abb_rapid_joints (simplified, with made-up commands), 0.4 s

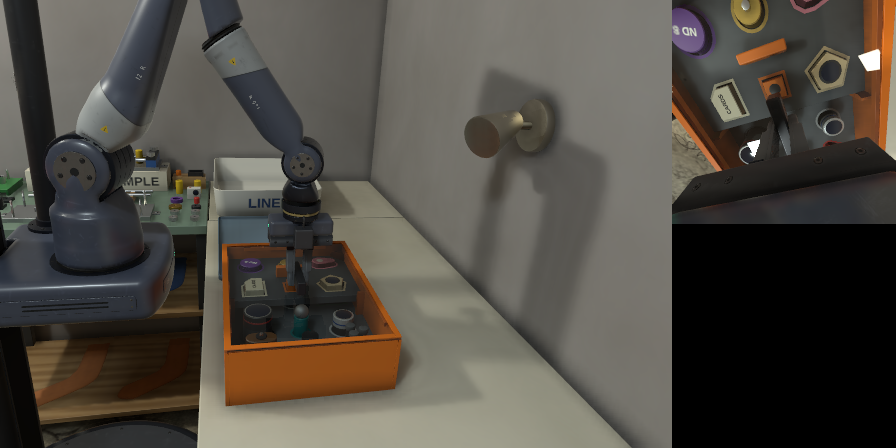R joints 12 34 110 0 36 -101, 408 -73 112, 0 0 -100, 100 0 0, 16. Torso joints 503. Base. Camera 269 -869 533, 23 90 -36, 97 -22 7
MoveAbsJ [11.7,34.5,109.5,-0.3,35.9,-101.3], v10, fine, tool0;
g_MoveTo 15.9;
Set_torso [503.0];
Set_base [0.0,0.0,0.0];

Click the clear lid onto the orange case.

MoveAbsJ [11.7,34.4,109.5,-0.3,36.0,-101.3], v10, fine, tool0;
g_MoveTo 40.9;
